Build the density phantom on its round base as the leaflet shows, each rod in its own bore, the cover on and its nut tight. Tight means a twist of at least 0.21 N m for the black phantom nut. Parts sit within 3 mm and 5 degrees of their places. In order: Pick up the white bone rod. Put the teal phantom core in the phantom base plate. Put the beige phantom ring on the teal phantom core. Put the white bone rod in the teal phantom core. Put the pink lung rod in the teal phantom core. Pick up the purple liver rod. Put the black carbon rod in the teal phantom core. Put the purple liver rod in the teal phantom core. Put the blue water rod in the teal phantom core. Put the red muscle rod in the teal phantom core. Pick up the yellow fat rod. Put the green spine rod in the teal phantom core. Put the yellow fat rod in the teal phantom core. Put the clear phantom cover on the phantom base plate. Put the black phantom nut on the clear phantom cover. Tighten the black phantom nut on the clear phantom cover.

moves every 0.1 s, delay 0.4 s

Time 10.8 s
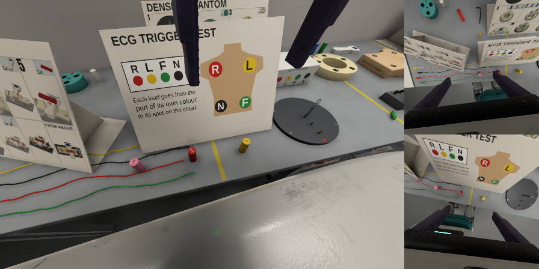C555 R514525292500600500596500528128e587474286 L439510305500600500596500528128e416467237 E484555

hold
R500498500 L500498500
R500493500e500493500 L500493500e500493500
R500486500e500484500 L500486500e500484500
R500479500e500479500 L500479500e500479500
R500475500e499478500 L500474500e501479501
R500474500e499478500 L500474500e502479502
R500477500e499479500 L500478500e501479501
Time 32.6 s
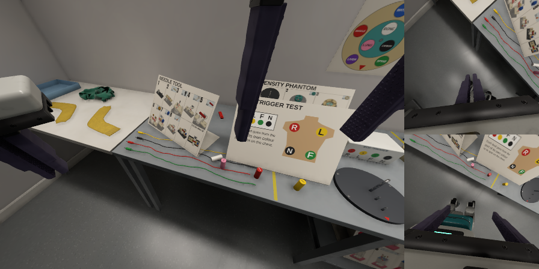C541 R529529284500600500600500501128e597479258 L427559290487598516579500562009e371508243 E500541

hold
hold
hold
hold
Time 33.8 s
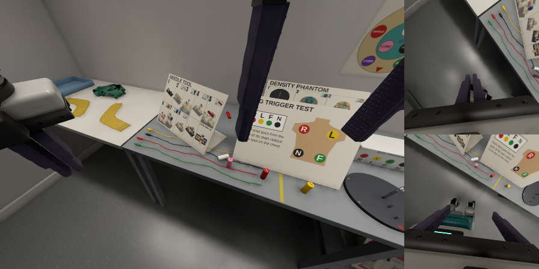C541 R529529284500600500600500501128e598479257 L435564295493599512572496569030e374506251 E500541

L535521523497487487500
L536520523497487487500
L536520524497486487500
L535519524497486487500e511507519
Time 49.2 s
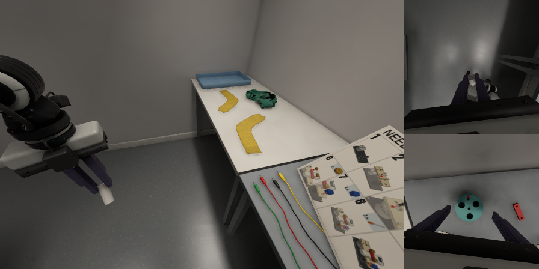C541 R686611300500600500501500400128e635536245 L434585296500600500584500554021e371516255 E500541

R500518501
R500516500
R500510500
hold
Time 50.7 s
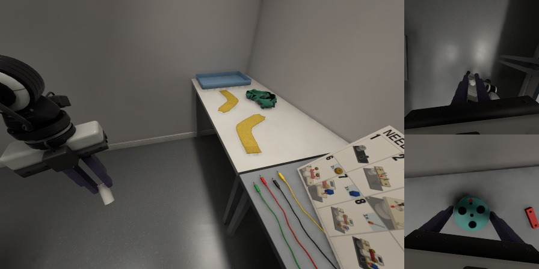C541 R686624302500600500501500400100e634540251 L434585296500600500584500554021e371516255 E500541

R500486500
R500470500
R499456500
R498448500
R495445501500502500500
R490446503500504500500
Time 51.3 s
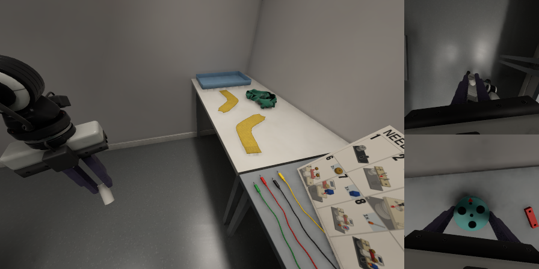C541 R686620302500600500501500400099e634538249 L434585295500600500584500554021e371516254 E500541

R483449504500508500500
R476451506499512500500
R472453507499514500500e499487498
R469454508500514501500e498486499
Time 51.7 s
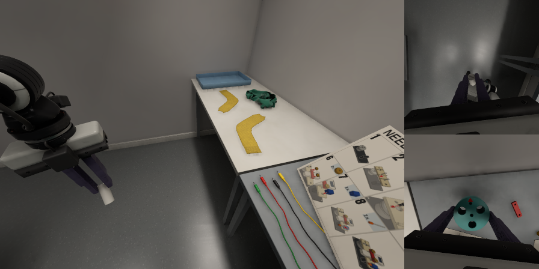C541 R684598303500600500499500400099e635532245 L434585296500600500584500554021e371516255 E500541

R468454507500515501500e497486501
R469454507500515500500
R469454508500514500500
R468456508500514501500e493476509
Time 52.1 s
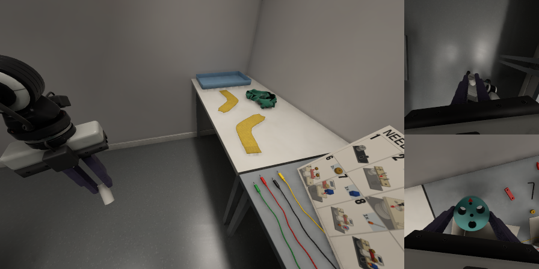C541 R674577305501600500481500402099e635527243 L434585296500600500584500554021e371516255 E500541

R467460507500516501500e491470504
R467467505500517500500e491471499
R466481503500518500500e495483495
R465494501500518501500e500495493
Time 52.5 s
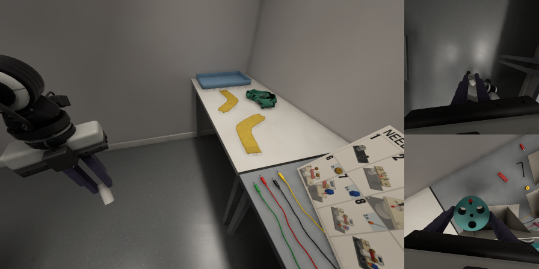C541 R661558308500600500459500409099e633520246 L434585296500600500584500554021e371516255 E500541

R464500501500518501500e502501494
R464501501500519501500e501500496
R465501500500519501500e501502498
R465501500500518501500
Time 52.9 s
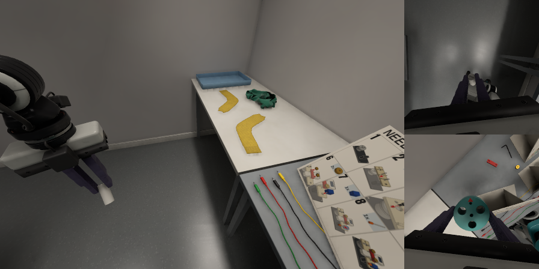C541 R646546310501600500437500422099e631512244 L434585295500600500584500554021e371516255 E500541

R464504499500518501500
R462508498500517500500e502507503
R459516495500513501500e505515500
R457525491500508501500e505514497
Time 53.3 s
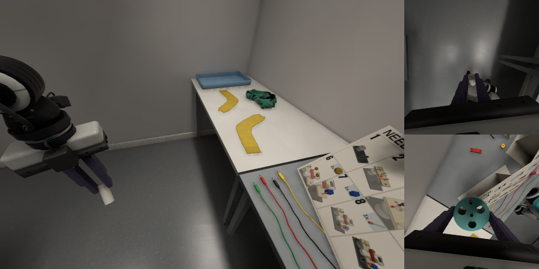C541 R631547310500600500418500443099e631513243 L434585295500600500584500554021e371516255 E500541

R457530489500505501500
R456531489500504501500
R456531489500505501500
R456531489500505501500
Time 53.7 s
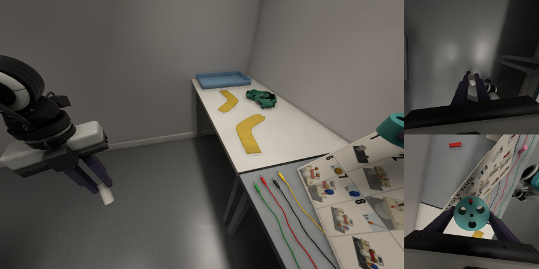C541 R614553308501600500407501463099e633517242 L434585295500600500584500554021e371516255 E500541

R457532489500504501500
R457532489500504501500e496493509
R456531489500505501500e495493514
R456530489500505501500e493496520
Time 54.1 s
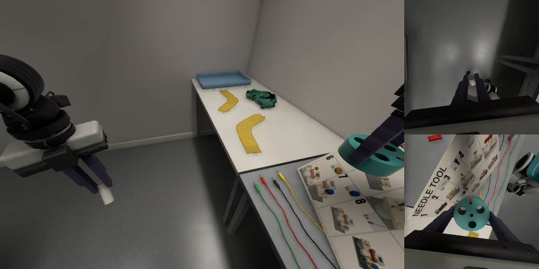C541 R595566303501600500405501470099e633519243 L434585296500600500584500554021e371516255 E500541

R458530489500504501500e490494523
R461528490500504501500e488491524
R469522493e489491521
R478515496500502502500
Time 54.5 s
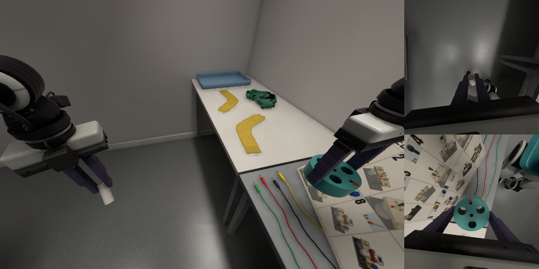C541 R576580298501600500403501476099e631517250 L434585296500600500584500554021e371516255 E500541

R488507498
hold
hold
hold
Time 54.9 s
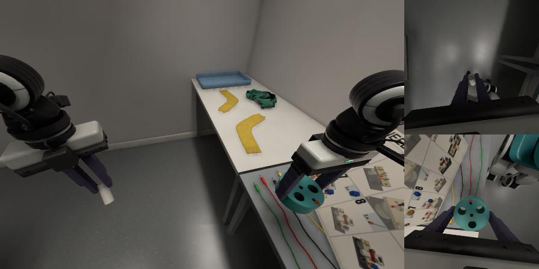C541 R561591294501600499402501481099e626513259 L434585296500600500584500554021e372516255 E500541

B498500500
B494500501
B488500503
B482500505
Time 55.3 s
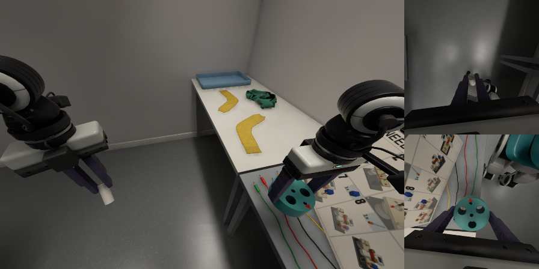C541 R559592294500600499402499482099e625513259 L434585295500600500584500554021e371516255 E500541

B475500507
R500499499 B469500509
B464500510
B459499511
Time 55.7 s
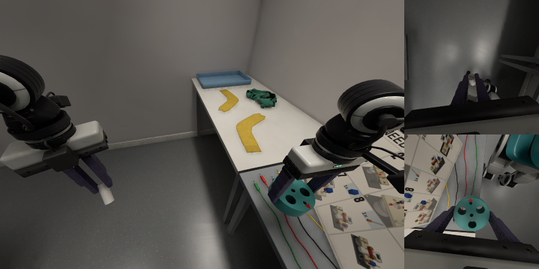C541 R560593294500600499402499482099e625513258 L434585295500600499584500554021e371516253 E500541

B453499513
B449499515
B445499516
B441499516
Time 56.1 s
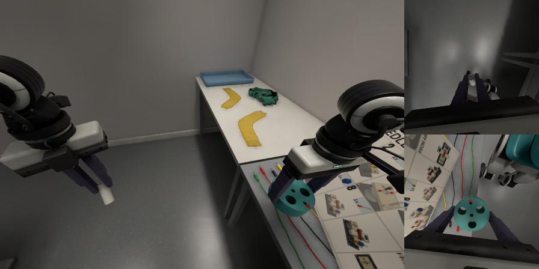C541 R560593294500600499402500482099e625513257 L434585295500600500584500554021e371516251 E500541

B437499517
B434499518
B431499519
B429499520
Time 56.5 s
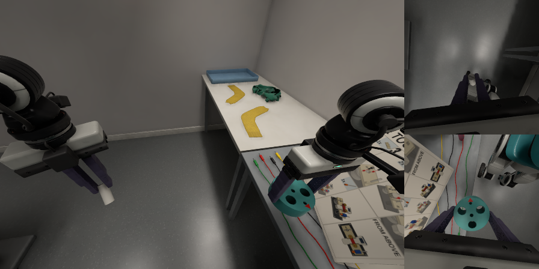C541 R560593294500600499402500482099e625513257 L434585295500600500584500554021e371516250 E500541

B428499520
B427499520
B427499520
B427498520
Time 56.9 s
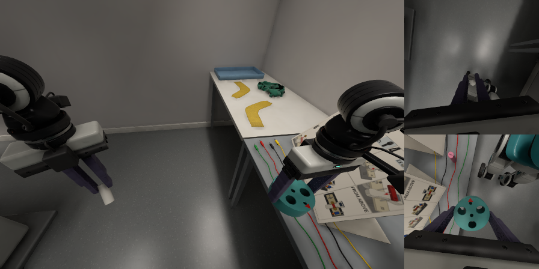C541 R560593294500600499402500482099e625513256 L434585295500600500584500554021e371516249 E500541

B428498520
B429499520
B431499520
B434499519
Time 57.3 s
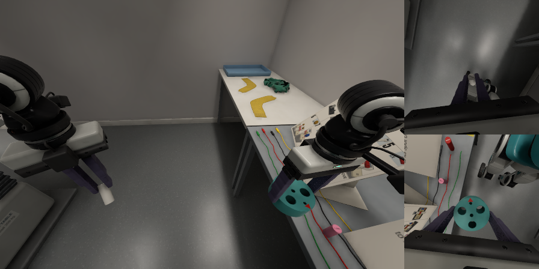C541 R560593294500600499402500482099e625513256 L434585296500600500584500554021e371516250 E500541

B437499518
B439499516
B443499515
B447499515
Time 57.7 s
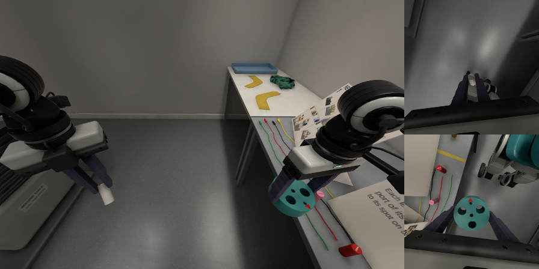C541 R560592294500600500402500482099e625513257 L434585296500600500584500554021e371516250 E500541

B452499514
B457500512
B463500510
B469500509
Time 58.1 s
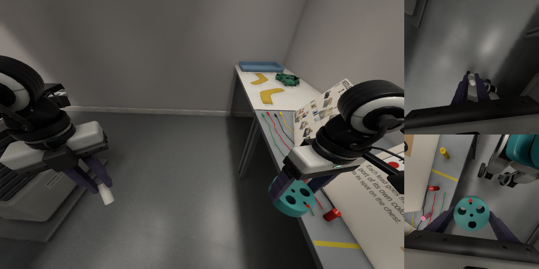C541 R560592294500600500402500482099e625514258 L434585296500600500584500554021e371516251 E500541

B474500507
B480500505
B486500504
B492500503
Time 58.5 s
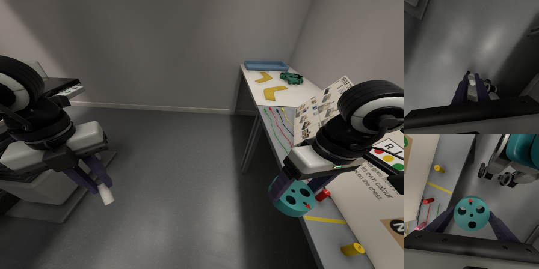C541 R560592294500600500402500482099e625514259 L434585296500600500584500554021e371516253 E500541

hold
hold
hold
hold
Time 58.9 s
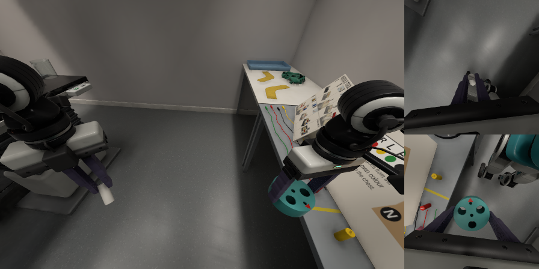C541 R560592294500600500402500482099e625514260 L434585296500600500584500554021e371516254 E500541

hold
B500500499
B500500494
B500500487
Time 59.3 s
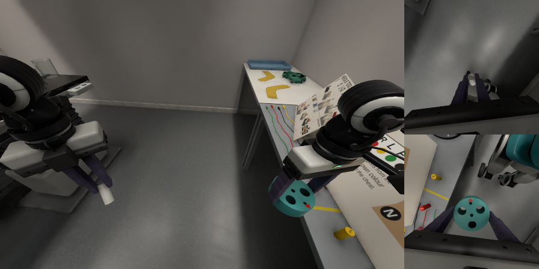C541 R560593294500600499402499482099e625513259 L434585295500600500584500554021e371516254 E500541

B499500479
B499500472
B499500465
B499500458
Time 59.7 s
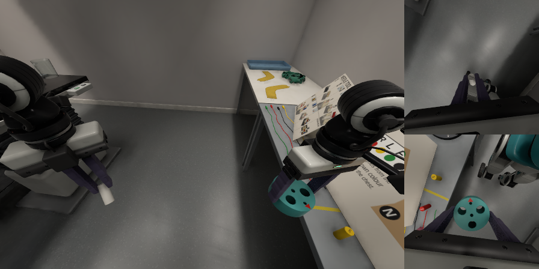C541 R560593294500600499402500482099e626513259 L434585295500600500584500554021e372516255 E500541

R501499500 L501500501 B499500451
R501499499 B499500446
B499500440
B499500435
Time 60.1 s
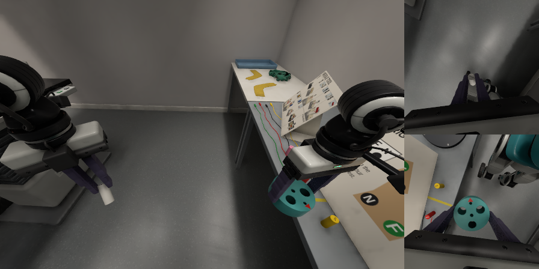C541 R560593294500600500402499482099e626514257 L434585295500600500584500554021e372516257 E500541

B498500431
B498500427
B498500424
B498500421
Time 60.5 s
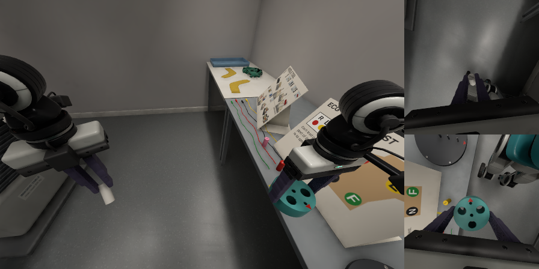C541 R560592294499600500402499482099e627514256 L435585296500600499584500554021e373516258 E500541

B498500419
B499501417
B499501416
R500499500 L500500500 B498500416
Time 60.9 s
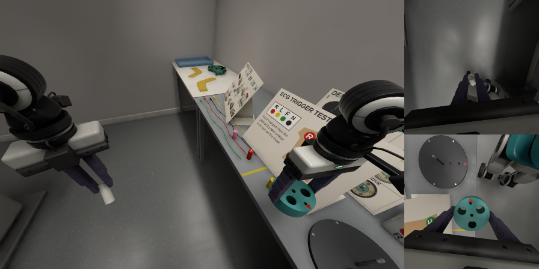C541 R560592294499600500402499482099e627514255 L435585296500600499584500554021e373516259 E500541

B498500417
B498500419
B498500421
B498500423
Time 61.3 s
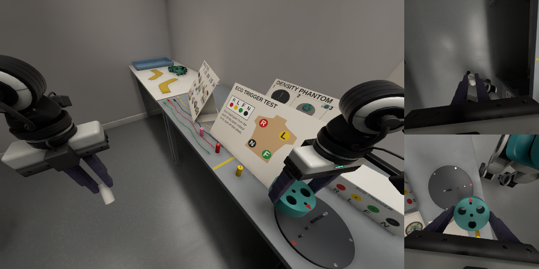C541 R560592294499600500402499482099e627514255 L435585296500600499584500554021e373516259 E500541

B498500426
B499500430
B499500434
B499500439
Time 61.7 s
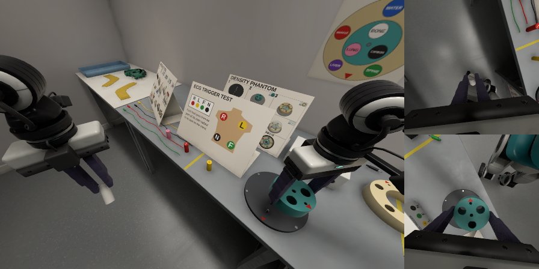C541 R560592294499600500402499482099e627514255 L435585296500600499584500554021e373516259 E500541

B499500445
B499500451
B499500457
B499500463
